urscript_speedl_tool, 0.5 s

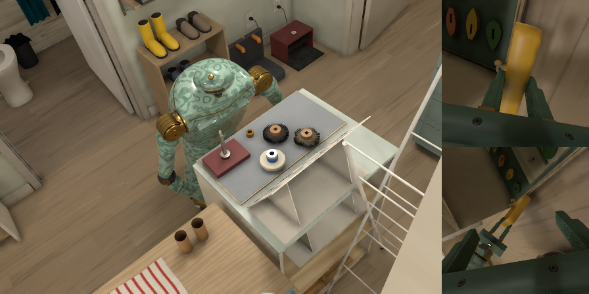R -157 1865 1153, 81 57 15, -56 82 -10, 110. L 78 1964 1317, 25 91 -32, -56 41 72, 29. Base. Camera 2113, -12 76 64, 99 15 0

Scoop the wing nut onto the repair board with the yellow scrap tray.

speedl(in_tool([0.000, 0.000, 0.000, 0.00, 0.00, 0.00]), a=5) # right
rq_move(0) # right
speedl(in_tool([0.011, -0.001, -0.001, 0.00, 0.00, 0.00]), a=5) # left
rq_move(210) # left
set_base([0.000, 0.000, 0.000])
